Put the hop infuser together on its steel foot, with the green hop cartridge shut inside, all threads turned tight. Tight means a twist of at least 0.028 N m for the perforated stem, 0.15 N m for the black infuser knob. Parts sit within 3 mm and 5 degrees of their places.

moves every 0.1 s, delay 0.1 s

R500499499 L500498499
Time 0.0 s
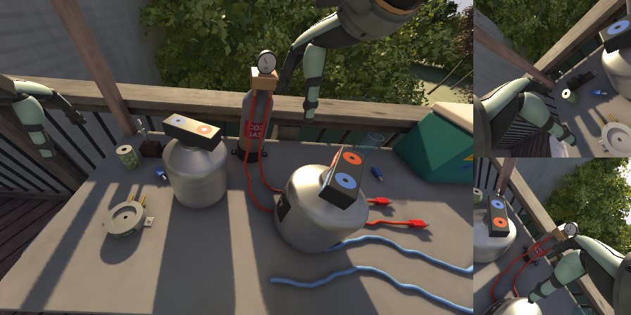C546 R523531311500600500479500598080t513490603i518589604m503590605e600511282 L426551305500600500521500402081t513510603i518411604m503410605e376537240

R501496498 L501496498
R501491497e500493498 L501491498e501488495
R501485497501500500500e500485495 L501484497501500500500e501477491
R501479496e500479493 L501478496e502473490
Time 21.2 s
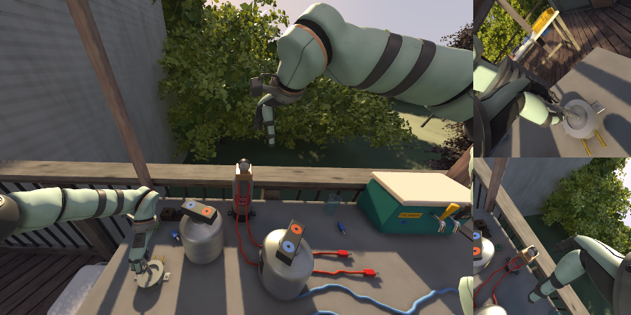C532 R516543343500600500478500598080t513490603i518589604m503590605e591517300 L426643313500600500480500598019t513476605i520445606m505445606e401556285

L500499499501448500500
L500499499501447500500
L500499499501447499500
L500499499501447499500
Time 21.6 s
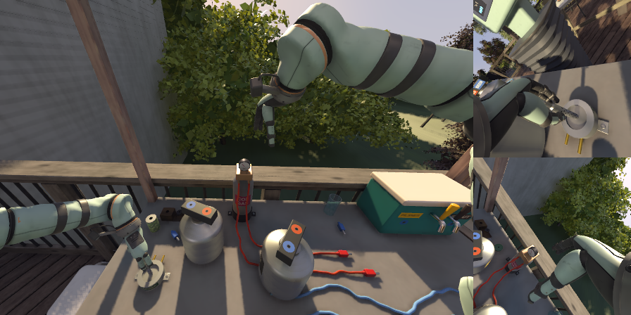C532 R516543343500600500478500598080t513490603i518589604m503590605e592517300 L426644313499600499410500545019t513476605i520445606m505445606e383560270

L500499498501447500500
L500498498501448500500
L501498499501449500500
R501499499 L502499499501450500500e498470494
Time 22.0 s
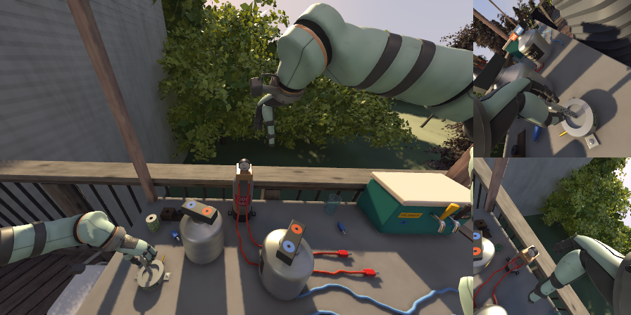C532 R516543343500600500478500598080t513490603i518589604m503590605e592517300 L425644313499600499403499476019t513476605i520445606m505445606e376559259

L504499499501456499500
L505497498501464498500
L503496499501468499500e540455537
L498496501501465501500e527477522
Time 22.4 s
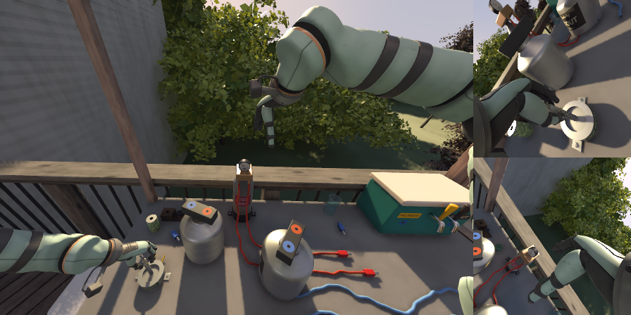C532 R516544343500600500478500598080t513490603i518589604m503590605e591517300 L426643313502600500440501420019t513476605i520445606m505445606e386537269

L497499499500461501500e515494513
L498499498500459501500e506504508
L499499498500454501500e499517505
L500500496499453500500t500495500i500504500m500503500e494526503
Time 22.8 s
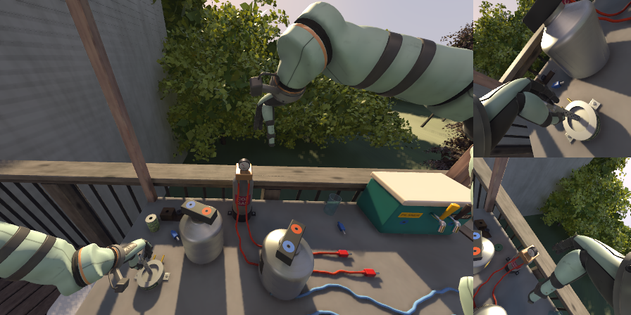C532 R516543343500600500478500598080t513490603i518589604m503590605e591517300 L425643314501600501490501401019t513476605i520445606m505445606e389535272

L501500496499466500500t500493500i500506500m500506500e495523502
L501499498499483500500i500506500e496514500
Lt500496499i500502499m500501499
L501499500501504500500t500494497i499502498m500501498
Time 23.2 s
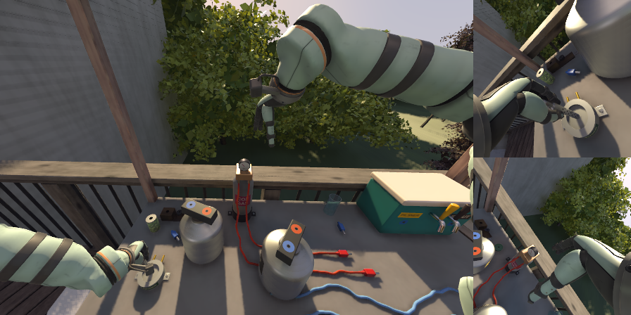C532 R516544343500600500478500598080t513490603i518589604m503590605e591517300 L425643313500600500532499405009t513472605i520450606m505450606e387543272

L501499500501524500500t501490496i499504498m500503498
L500499500500543500500t501489496e486491482
L500498500500552500500
L501498501501555500500
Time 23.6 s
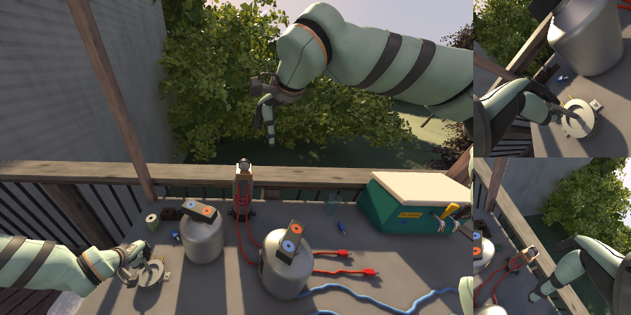C532 R516543343500600500478500598080t513490603i518589604m503590605e591517300 L425643313500600500479500402007t512470604i520451605m505452604e382541266

L501498501500556500500t502490497
L501498500500556500500
L501498500500555500500
L501499499500555500500e502520507
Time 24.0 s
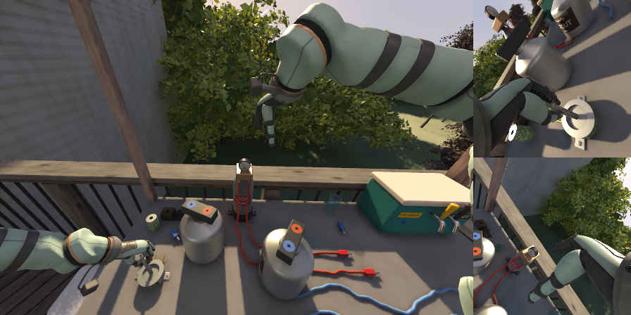C532 R516543343500600500478500598080t513490603i518589604m503590605e592517300 L426643313500600500414500449006t513470604i520451605m505452604e380544264

L501499499500555500500
L501498499499555500500
L502498499499555500500t501491497i499504499
L502499499500554500500m500502499
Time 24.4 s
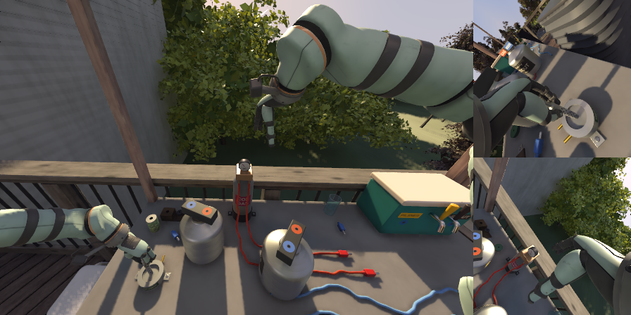C532 R516544343500600500478500598080t513490603i518589604m503590605e592517300 L426644313500600500404500529006t513470604i520451605m505452604e386551273

L502499498500554500500
L501498498500555501500
L501498498500555501500e540497527
L501499498500555501500
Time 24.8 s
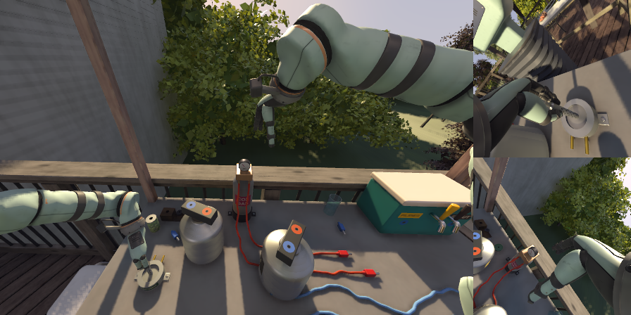C532 R516544343500600500478500598080t513490603i518589604m503590605e591517300 L426644313501600500456500590006t512470604i520451605m505452604e400551284

L501499497500555501500
L500498497500555501500
L499498497499555501500e520494508
L499498498500555501500
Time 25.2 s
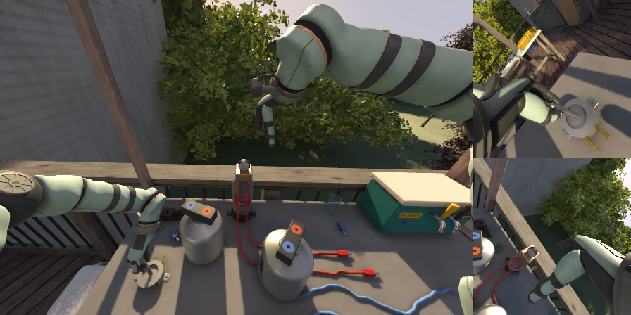C532 R516544343500600500478500598080t513490603i518589604m503590605e591517300 L425644313500600500536500593006t513470604i520451605m505452604e412548290

L499499498500554501500
L499499498500554501500e510486501
L499498498500554500500
L498499498500554500500e498488497
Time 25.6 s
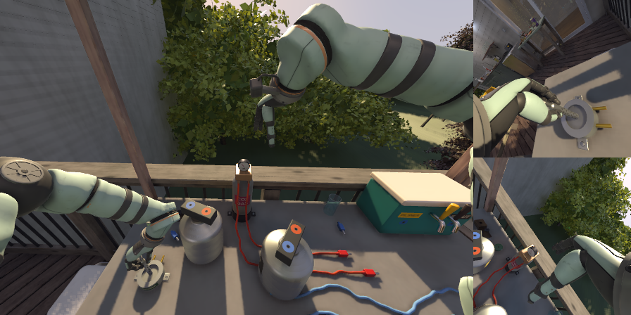C532 R516544343500600500478500598080t513490603i518589604m503590605e591517300 L425644313500600500588500547006t512470604i520451605m505452604e416543291

L498499498500555501500e488493494
L498498499500551500500e486495493
L498498499500531500500
L499499499m499503499
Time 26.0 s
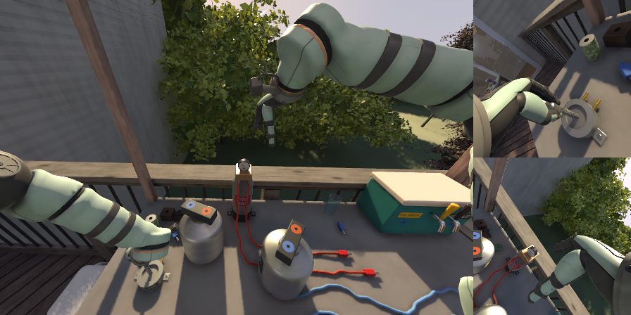C532 R516543343500600500478500598080t513490603i518589604m503590605e591517300 L425644313500600500595500470006t513470604i520451605m505452604e413538289

L499499499500501500500
hold
Lt500493498m500502499
L499498499t500498500i500501500m500501500
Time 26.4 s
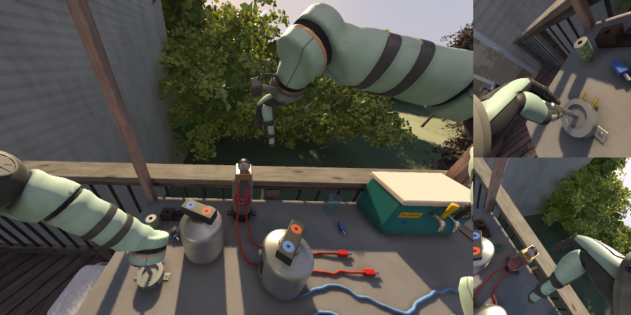C532 R516544343500600500478500598080t513490603i518589604m503590605e591517300 L425644313500600500595500469006t513470604i520451605m505453604e412538288

Lt500501500i500499500m500499500
Lt500501500i500499500m500498500
L499499499t500501500i500498500m500497500
Lt500502500i500497500m500497500
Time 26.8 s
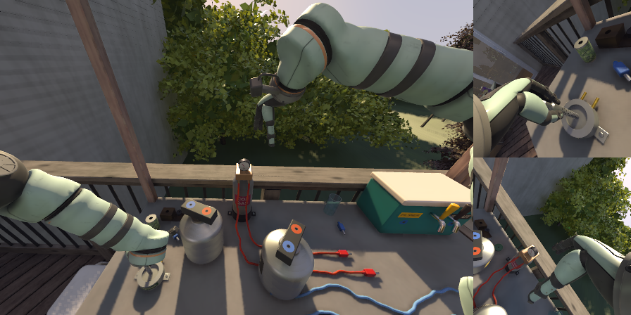C532 R516543343500600500478500598080t513490603i518589604m503590605e591517300 L425644313500600500595500469010t512472604i520450605m505451604e413538288

Lt500503500i500497500m500497500
hold
Li500498500
Lm500498501
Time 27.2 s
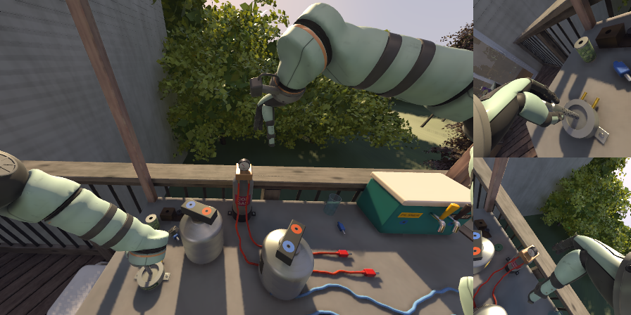C532 R516543343500600500478500598080t513490603i518589604m503590605e591517300 L425644313500600500595500469016t512475604i520447605m505448604e413538288

Lt500501500m501498501
L500498499501499500500i500499500m501498501
L500498499501495500500
L500499499500477500500
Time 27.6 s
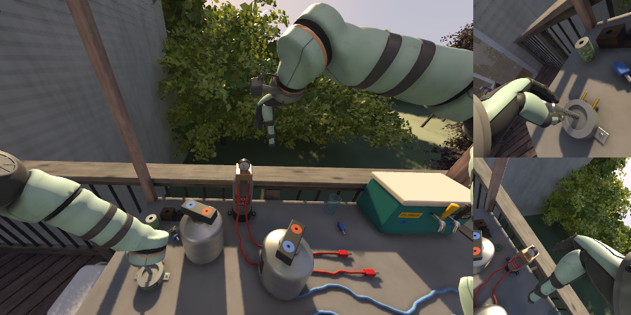C532 R516543343500600500478500598080t513490603i518589604m503590605e591517300 L425644313500600500596500471018t512476604i520445605m505446605e413538288

L500499499500457500500m500499500
L500499499500448500500
L501499499500447500500
L500499499500447500500
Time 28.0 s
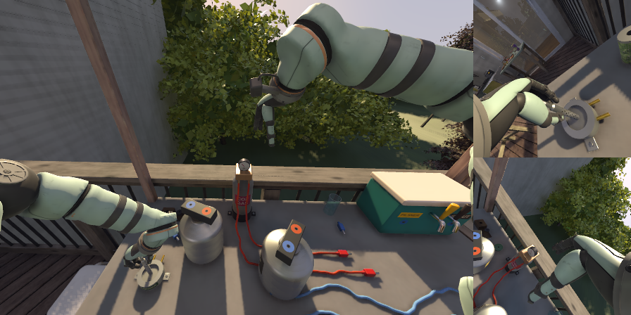C532 R516544343500600500478500598080t513490603i518589604m503590605e591517300 L425644313499600500590500543019t512476604i520445605m506445605e412545290

L500499499500447500500
L500499499500448499500
L500498499500448499500
L499499499500447500500
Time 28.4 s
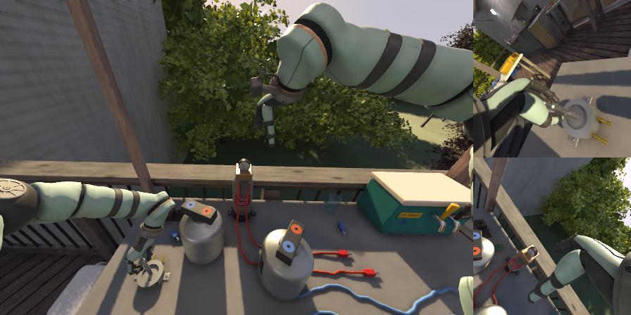C532 R516543343500600500478500598080t513490603i518589604m503590605e591517300 L426644313500600500531500595019t512476604i520445605m506445605e406554288

L499499499500447500500
L499499499501448500500
L499499498501448500500
L500499498500448500500
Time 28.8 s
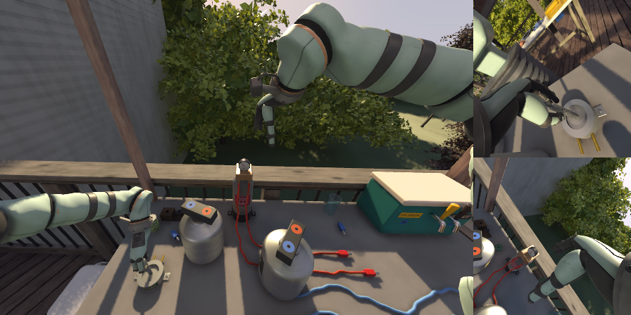C532 R516543343500600500478500598080t513490603i518589604m503590605e591517300 L426644313499600500452500588019t512476604i520445605m506445605e393560279

L500499499500447499500
L500499499501447499500
L500499499501447500500
L500499499501447500500
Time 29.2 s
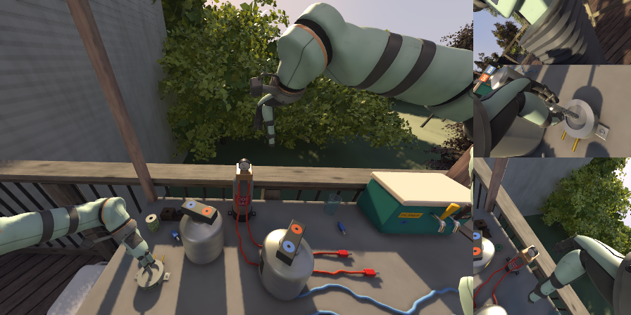C532 R516543343500600500478500598080t513490603i518589604m503590605e592517300 L425644313499600499403500526019t512476604i520445605m506445605e380562265

L500498499501448500500
L501498498501450500500
L501499498501453500500e494475489
L503499499501462500500e507462509
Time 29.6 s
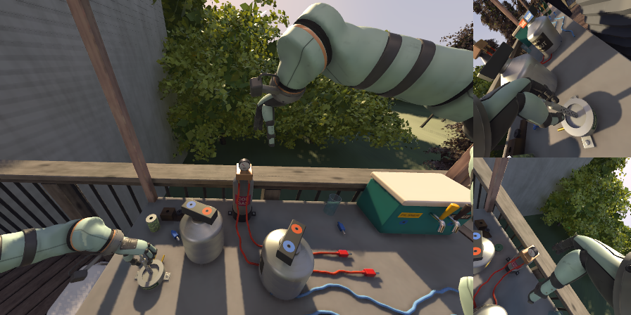C532 R516543343500600500478500598080t513490603i518589604m503590605e592517300 L425644313499600499413499451019t512476604i520445605m506445605e373556255

L505498499501473499500
L505497499500478498500e537451539
L501497499500479499500e537461535
L497497500501479501500e523480519
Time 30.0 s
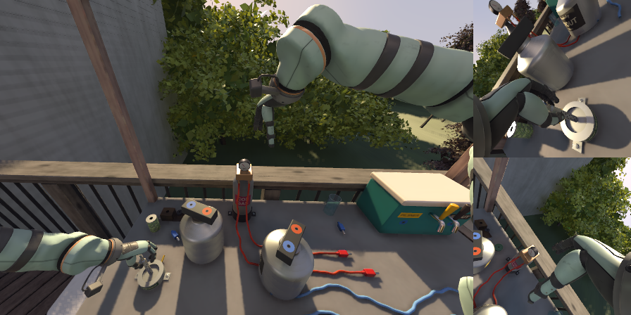C532 R516544343500600500478500598080t513490603i518589604m503590605e591517300 L426644313502600500436501423019t512476604i520445605m506445605e385537268

L498498499500474501500e511492509
L499499498500465501500e508499508
L499500498500459501500e507505509
L499500498499453500500e499514505
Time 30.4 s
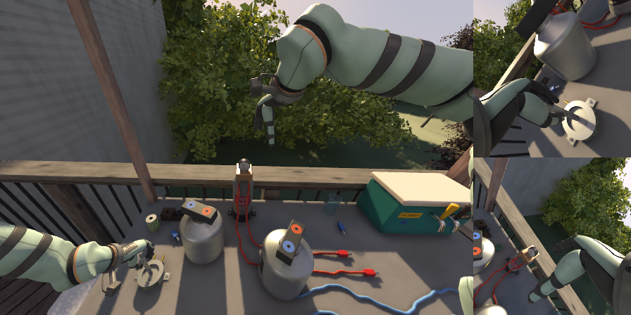C532 R516543343500600500478500598080t513490603i518589604m503590605e592517300 L425644314500600501481501402019t512476605i520445605m506445605e389536272

L500499498499452500500t500497500i500502500m500502500e492525501
L500500497499466500500t500495500i500504500m500505500
L500500498500482500500t500495500i500504500e497514501
Lt500495500i500504500m500505500
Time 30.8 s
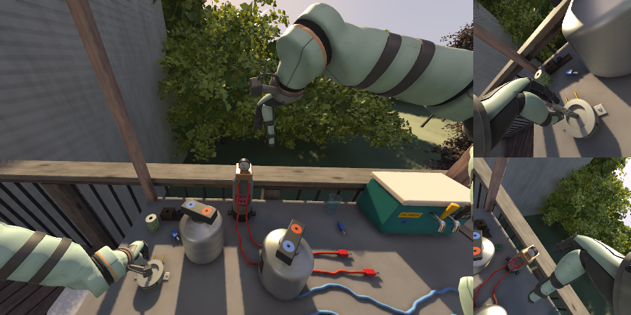C532 R516543343500600500478500598080t513490603i518589604m503590605e591517300 L425644313500600500531500405012t512473605i520448605m506449605e387544272

L500498499501504500500t501498499i499500500m499500500
L501499499500524500500t501495498i500501499m500501499
L501499500500543500500t501491497i500503499m500502499e487492483
L500498501501553499500t501490497i500503499m500503499
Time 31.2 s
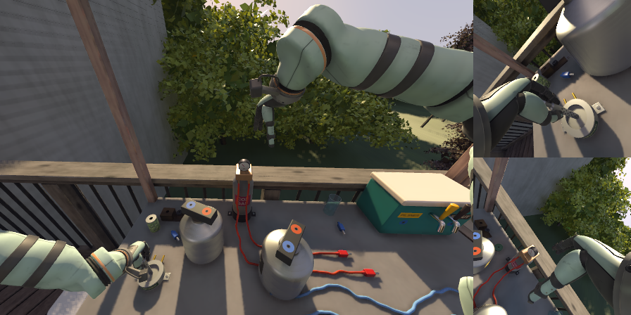C532 R516544343500600500478500598080t513490603i518589604m503590605e591517300 L425644313500600500499500400008t513471604i520450605m505451604e383542268

L500498501500555499500
L500498500500555500500t501489497i499502500m500503499
L500498500500555500500
L501498500500555500500i500503499
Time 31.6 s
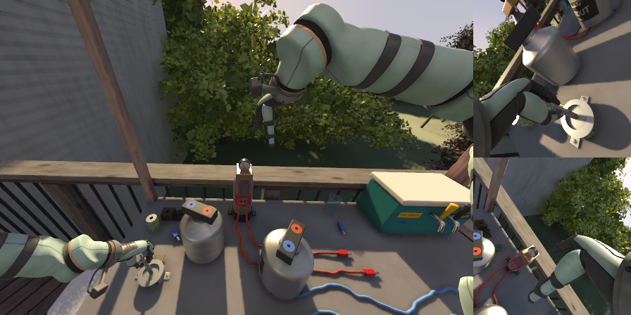C532 R516543343500600500478500598080t513490603i518589604m503590605e592517301 L426644313500600500426500433007t513470604i519451605m505452604e380542264

L501499500500555500500i500503499e502519507
L501499500500555500500
L501498499500555500500
L502499499500554500500t500491497
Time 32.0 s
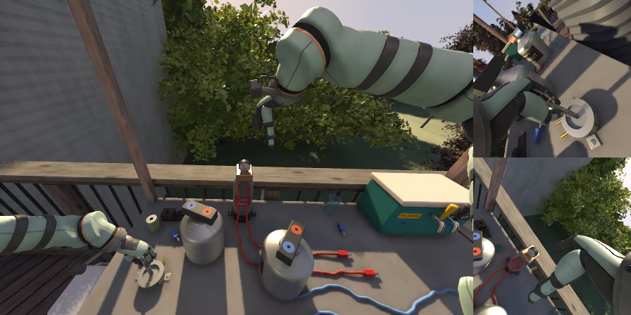C532 R516544343500600500478500598080t513490603i518589604m503590605e592518301 L425645313500600500400500509006t513470604i520451605m505452605e384550270

L502499499499554501500
L502498499499555501500
L502498498500555500500
L501498498500554500500
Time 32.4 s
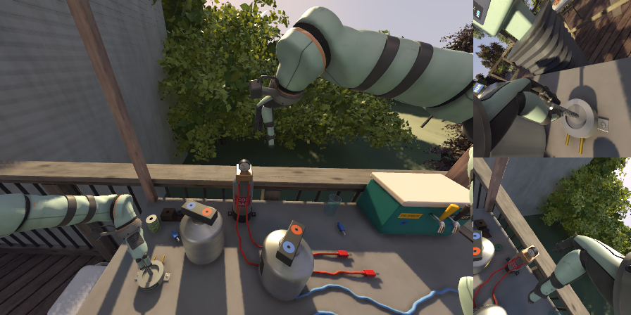C532 R516544343500600500478500598080t513490603i518589604m503590605e592518300 L425645313501600500439500579006t513470604i520451605m505452604e396553282

L501499498500554501500e539496524
L501498497500555501500
L501498497500555501500
L500499498500555501500e522493509
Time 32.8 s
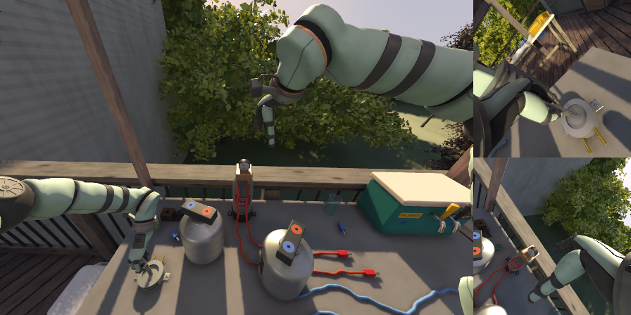C532 R516544343500600500478500598080t513490603i518589604m503590605e591517300 L425644313501600500516499599006t513470604i520451605m505452604e410549289

L500498498500554501500
L499498498500554501500e516487504
L499499498500555501500
L499499498500555501500t499489497i499504499m500503499e505486499
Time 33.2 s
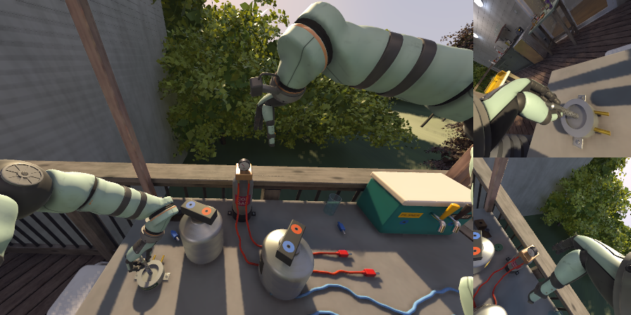C532 R516544343500600500478500598080t513490603i518589604m503590605e591517300 L425644313500600500583500556006t513470604i520451605m505452604e417543291

L498498498500555501500e497490497
L498499498500554500500e488492494
L498499499500550500500e485494493
L499499498500532500500
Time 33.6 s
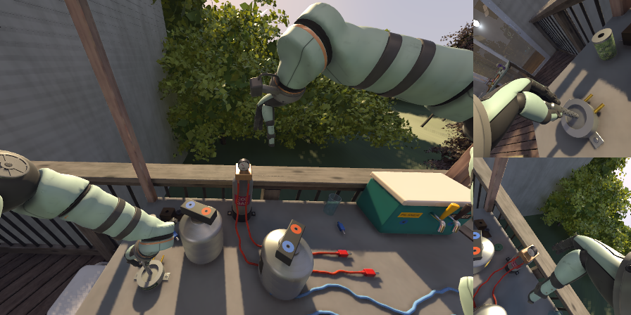C532 R516544343500600500478500598080t513490603i518589604m503590605e591517300 L425644313500600500598500479006t512470605i520451605m506452605e413539289

hold
hold
hold
L498499499501500500500t500493498i499503499
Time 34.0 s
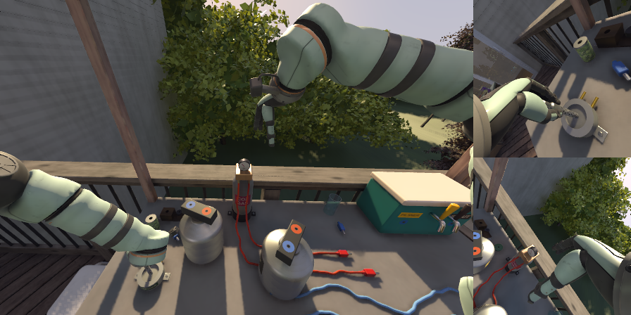C532 R516544343500600500478500598080t513490603i518589604m503590605e591517300 L425644313500600500595500469006t512469605i520451605m506451605e412538288

Lt500497499i500501499m500501499
Lt500501500i500499500m500499500
Lt500501500i500498500m500498500
L499498499t500501499i500498500m500498500
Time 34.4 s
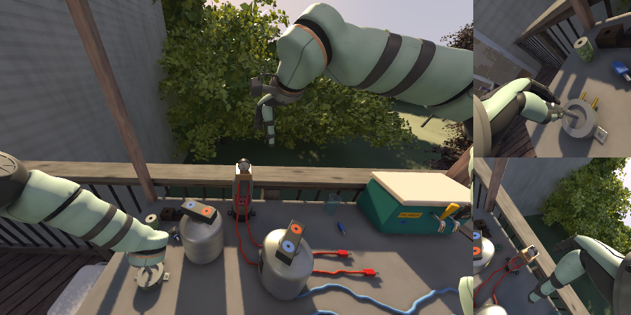C532 R516543343500600500478500598080t513490603i518589604m503590605e591517300 L425644313500600500595500469009t513472605i520450605m506451605e412538288

Lt500502499i500497500m500497500
Lt500505499i500495500m500495500
Lt500505500i500497500
Lt500503500
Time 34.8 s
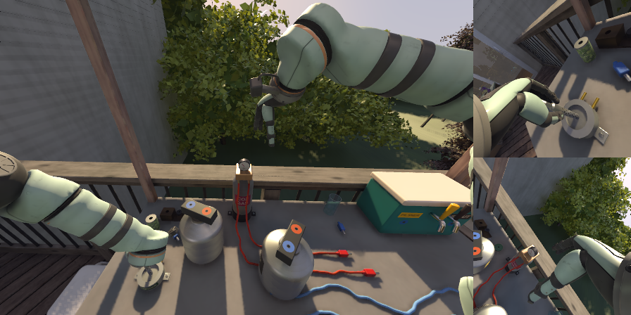C532 R516543343500600500478500598080t513490603i518589604m503590605e591517300 L425644313500600500595500469018t513476604i520446605m506446605e412538288

hold
hold
L500499499500499500500
L500499499500495500500
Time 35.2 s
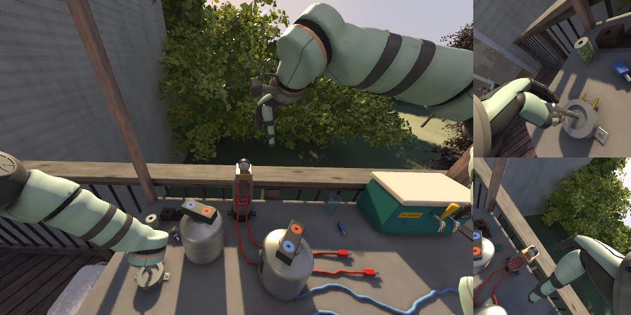C532 R516543343500600500478500598080t513490603i518589604m503590605e591517300 L425644313500600500595500470019t513477604i520445605m506445605e412538288

L500499499500476500500
L500499499500457500500
L500499499500448500500
L500499499500447500500
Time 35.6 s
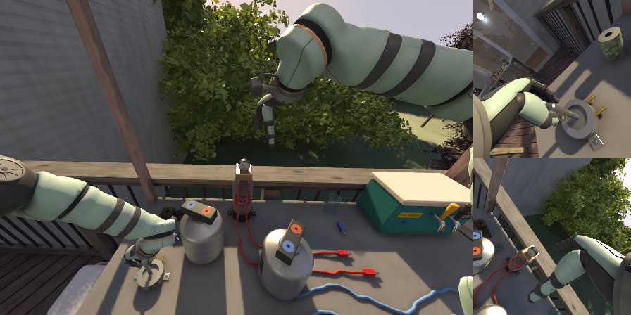C532 R516543343500600500478500598080t513490603i518589604m503590605e591517300 L425644313500600500597500524019t513477604i520445605m506445605e412543290

L500499499500447500500
L500499499500447500500
L500498499500448500500
L500498498500448500500
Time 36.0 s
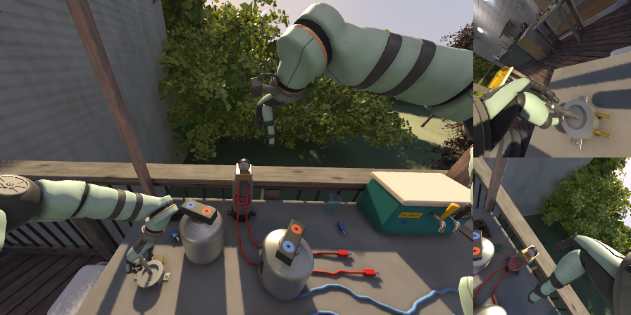C532 R516543343500600500478500598080t513490603i518589604m503590605e591517300 L425644313499600500549500587019t513477604i520445605m506445605e408552288

L500499499500448500500
L499499499500447499500
L499499499501447499500
L499499499501448500500
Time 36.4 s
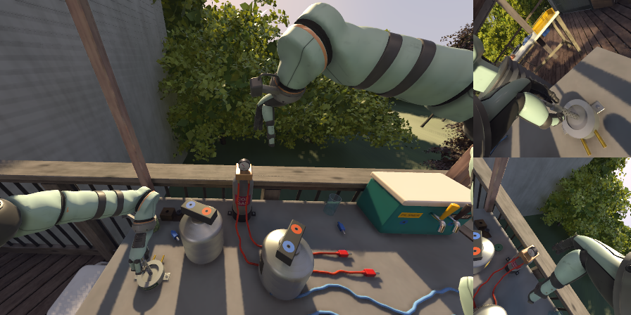C532 R516543343500600500478500598080t513490603i518589604m503590605e591517300 L426644313500600500470500595019t513477604i520445605m506445605e397559282

L500499499500448500500
L500499499500447500500
L499499499501447500500
L500499499501448500500
